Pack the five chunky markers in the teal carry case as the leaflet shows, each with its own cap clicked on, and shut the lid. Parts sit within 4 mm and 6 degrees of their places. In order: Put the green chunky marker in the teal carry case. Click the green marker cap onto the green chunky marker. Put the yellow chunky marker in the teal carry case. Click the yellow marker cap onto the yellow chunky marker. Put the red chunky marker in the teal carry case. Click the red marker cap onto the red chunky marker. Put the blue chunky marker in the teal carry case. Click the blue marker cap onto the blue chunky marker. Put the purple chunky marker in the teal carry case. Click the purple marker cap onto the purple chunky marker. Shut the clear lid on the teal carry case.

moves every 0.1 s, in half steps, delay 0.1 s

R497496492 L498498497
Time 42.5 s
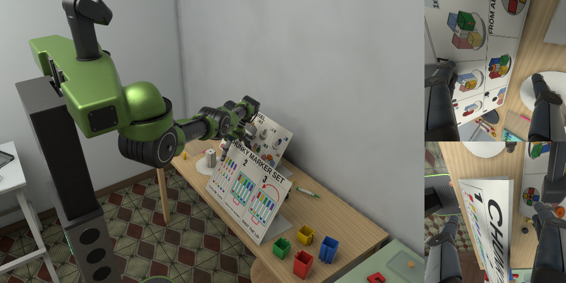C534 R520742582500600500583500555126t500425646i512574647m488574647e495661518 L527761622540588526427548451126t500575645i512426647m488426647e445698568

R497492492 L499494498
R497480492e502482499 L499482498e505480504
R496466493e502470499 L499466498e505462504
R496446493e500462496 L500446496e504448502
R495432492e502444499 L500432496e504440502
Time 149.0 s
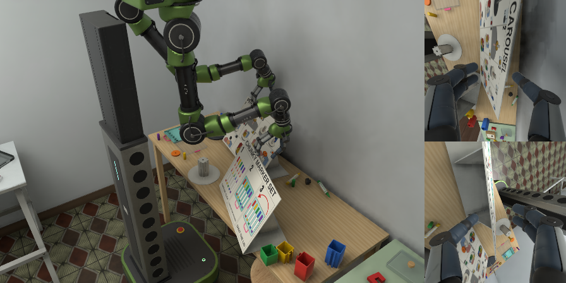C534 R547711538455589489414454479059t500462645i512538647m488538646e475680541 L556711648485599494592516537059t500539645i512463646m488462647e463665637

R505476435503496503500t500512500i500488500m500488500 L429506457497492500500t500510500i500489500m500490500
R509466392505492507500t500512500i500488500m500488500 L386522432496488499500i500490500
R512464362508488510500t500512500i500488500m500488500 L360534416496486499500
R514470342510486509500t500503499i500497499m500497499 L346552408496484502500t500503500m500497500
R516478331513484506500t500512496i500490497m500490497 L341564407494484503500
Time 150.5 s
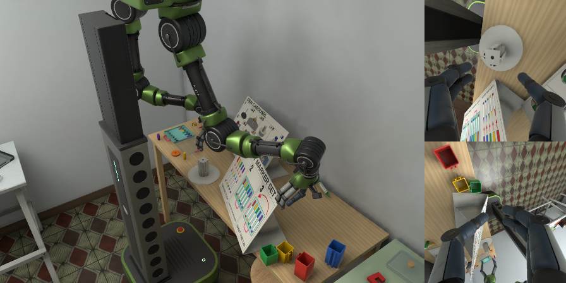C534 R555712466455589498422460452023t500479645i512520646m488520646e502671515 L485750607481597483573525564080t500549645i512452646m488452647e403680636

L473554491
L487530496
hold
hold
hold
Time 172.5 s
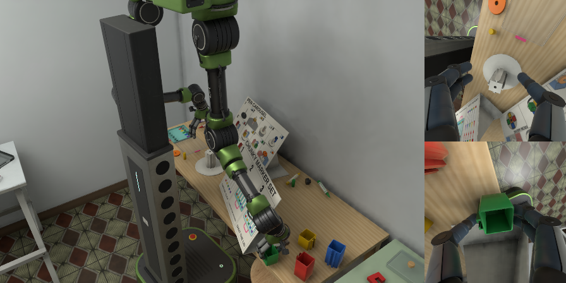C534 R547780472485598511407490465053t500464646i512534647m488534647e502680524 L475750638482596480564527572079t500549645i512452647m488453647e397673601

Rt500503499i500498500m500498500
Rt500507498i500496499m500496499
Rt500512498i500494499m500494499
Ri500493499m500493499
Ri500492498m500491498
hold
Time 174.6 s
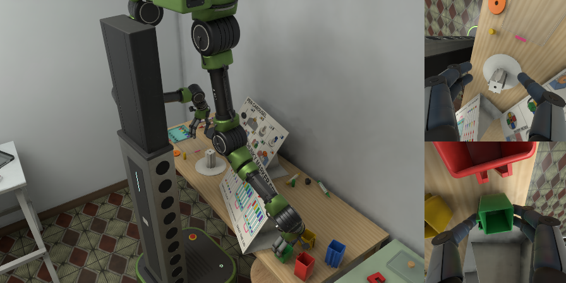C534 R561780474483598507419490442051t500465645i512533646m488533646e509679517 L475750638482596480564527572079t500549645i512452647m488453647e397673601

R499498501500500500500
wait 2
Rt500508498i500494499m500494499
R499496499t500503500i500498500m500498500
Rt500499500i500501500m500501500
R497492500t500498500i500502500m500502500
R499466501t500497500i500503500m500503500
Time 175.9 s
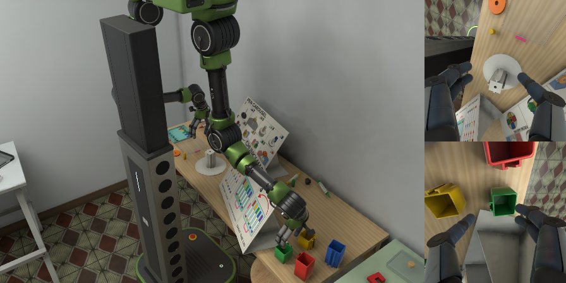C534 R567767480485599501424489436071t500455645i512543646m488543647e505680524 L475750638482596480564527572079t500549645i512452647m488453647e397673601

R602444639482452481500
R599454648485450478500
R590466656487450477500
R584474661490452474500
R574486668491454473500
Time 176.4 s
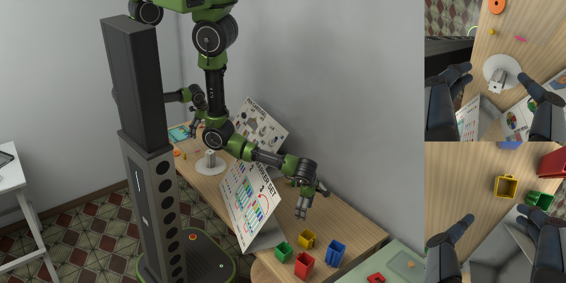C534 R587757506500599487447488416073t500454645i512545646m488545647e500680530 L475750638482596480564527572079t500549645i512452647m488453647e397673601

R567496672493454471500
R558508674494456470500
R553516677497456470500
R544526676497458470500
R539534676500458470500
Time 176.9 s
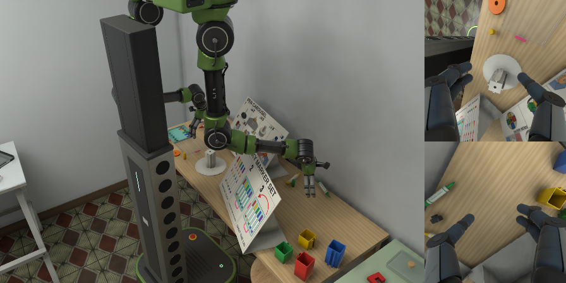C534 R600757539522596484472491405073t500454645i512545646m488545647e499680530 L475750638482596480564527572079t500549645i512452647m488453647e397673601

R531544674500460470500
R527548670501462472500
R522552655501466475500
R518554635501472477500
R511556598501480483500
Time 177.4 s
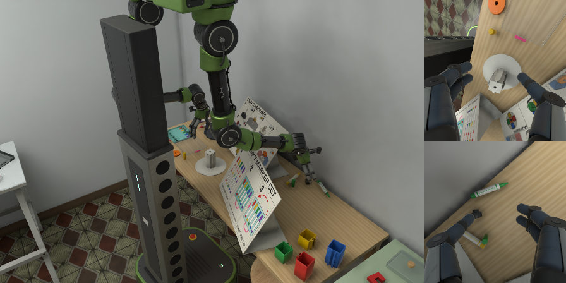C534 R607766572542590491495493400073t500454645i512545646m488545647e506680532 L475750638482596480564527572079t500549645i512452647m488453647e397673601

R507556561503488489500
R503542530
hold
R500508503501498499500
hold
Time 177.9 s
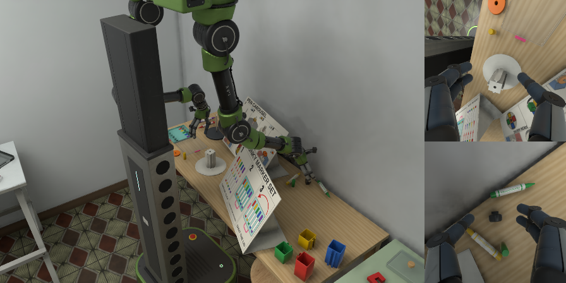C534 R609774582548587495501494400073t500454645i512545646m488545647e515679537 L475750639482596480564527572079t500549645i512452647m488453647e397673601

hold
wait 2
R497500500
R494510497t500508500i500491500m500492500
R489530497t500512500i500487500m500488500
R487548495t500507500i500493500m500493500
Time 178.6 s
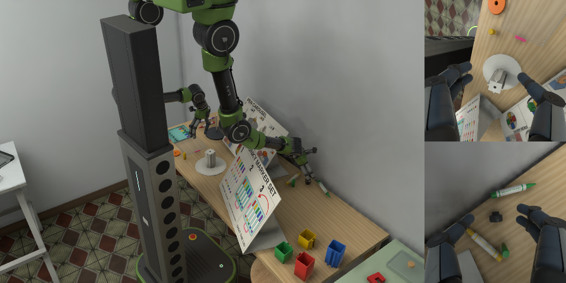C534 R609775582548587496502494400070t500456646i512543646m488543647e515679537 L475750639482596480564527572079t500549645i512452647m488453647e397673601

R489558497t500504500i500497500m500497500
R494552497t500503500i500497500m500497500
R496542498i500498500m500498500
R499526499t500507499i500495500m500494500
Rt500502500i500499500m500499500
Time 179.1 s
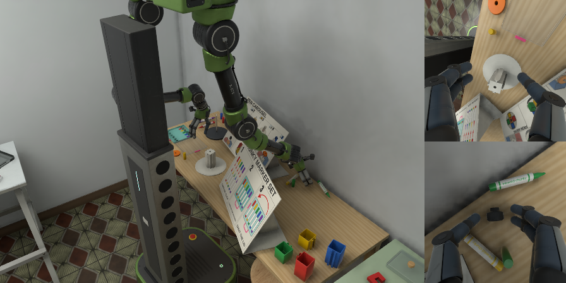C534 R607785582549587496502494400051t500465646i512534646m488534647e522677540 L475750639482596480564527572079t500549645i512452647m488453647e397673601

R499504499t500505499i500496499m500496499
Rt500498500i500500501m500500499
Ri500501500m500501500
Rm500501501
hold
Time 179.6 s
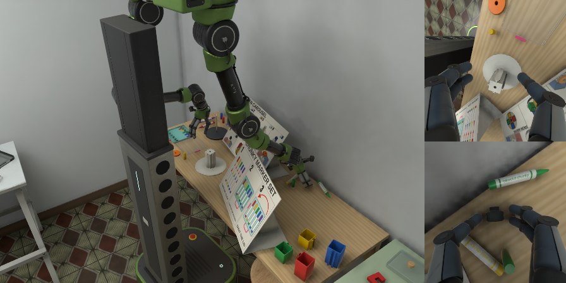C534 R607786582548587496502494400047t500468645i512532647m488532646e524676541 L475750638482596480564527572079t500549645i512452647m488453647e397673601

Rt500504500i500495500m500495500
Ri500495500
Rt500504500m500495499
Rt500504500i500496500m500495500
Rt500504500i500496500m500495500
Rt500504500i500496500
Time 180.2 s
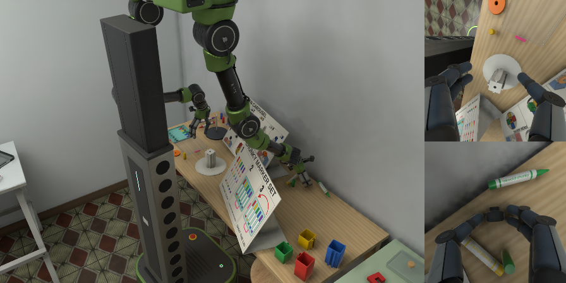C534 R607786582548587496502494400038t500472645i512527646m488527646e524676541 L475750638482596480564527572079t500549645i512452647m488453647e397673601

Rt500504500i500496500m500495500
Rt500504500i500496500m500496500
Rt500504500i500496500m500496500
Rt500499500i500496500m500501500
Rt500502499i500499499m500498499
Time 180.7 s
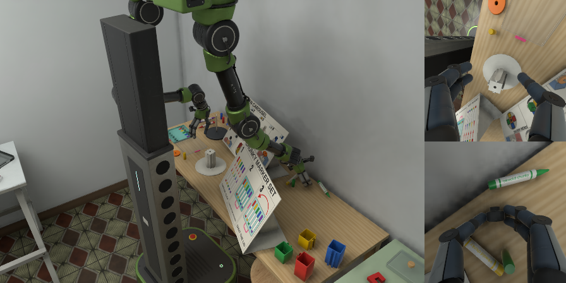C534 R607786582548587496502494400028t500477645i512522646m488522647e524676541 L475750638482596480564527572079t500549645i512452647m488453647e397673601

Rt500507498i500496499m500495499
Rt500510497i500495498m500493498
Rt500507498i500495499m500495499
Rm500494498
Rt500506498i500494498m500493498
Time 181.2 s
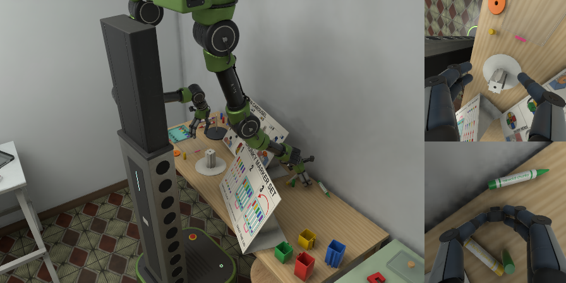C534 R607787582548587496502494400026t500478645i512522646m488521646e524676541 L475750638482596480564527572079t500549645i512452647m488453647e397673601

Rt500507498
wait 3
Rt500508498m500493498
R497498497i500493498
Rm500492498
hold
